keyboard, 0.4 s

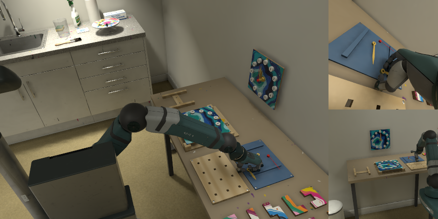R 284 882 670, 0 100 0, 100 0 5, 14, tips 17 26 106, 17 67 107, 6 44 73. Base. Camera 872, -5 61 79, 100 9 0

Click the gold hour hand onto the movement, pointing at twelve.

> a1 x8 thumb 1 5 0 index 1 -6 0 middle 0 0 1
